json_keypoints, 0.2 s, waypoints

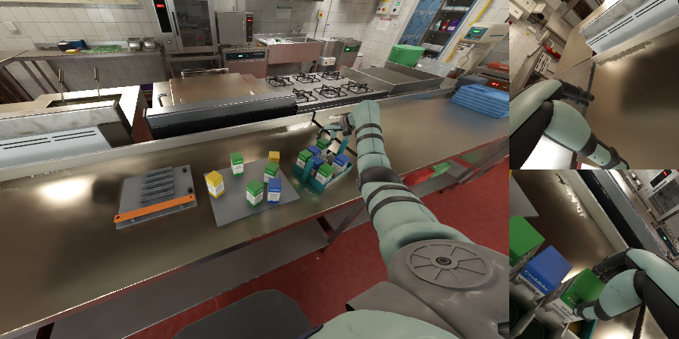R 568 -569 124, 1 0 -100, 97 25 1, 39, tips 13 18 106, 19 70 107, 2 70 109. L 420 503 336, 0 0 -100, -77 -64 0, 81, tips 13 10 103, 18 -89 104, 3 -90 105. Base. Head -22 41. Camera 109 -32 567, 65 -28 -71, -37 -93 3
{"right": {"points": [566.7, -568.9, 243.6, 539.4, -576.4, 123.4, 596.2, -562.1, 123.9], "thumb": [12.6, 18.4, 106.1], "index": [19.5, 69.6, 106.9], "middle": [2.0, 69.7, 108.7]}, "left": {"points": [419.7, 502.6, 455.6, 381.1, 470.6, 335.5, 458.3, 535.0, 335.6], "thumb": [12.7, 10.3, 103.3], "index": [17.8, -89.0, 104.3], "middle": [3.4, -89.5, 105.2]}, "base": [0.0, 0.0, 0.000], "head": [-0.384, 0.716]}

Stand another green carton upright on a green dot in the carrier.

{"right": {"points": [569.1, -567.7, 227.6, 547.2, -572.8, 107.7, 589.9, -562.0, 107.6], "thumb": [13.3, 31.7, 103.6], "index": [19.4, 63.4, 106.7], "middle": [2.2, 62.7, 107.8]}, "left": {"points": [420.0, 503.2, 455.5, 381.4, 471.1, 335.4, 458.7, 535.5, 335.5]}, "base": [0.0, 0.1, 0.000], "head": [-0.381, 0.716]}
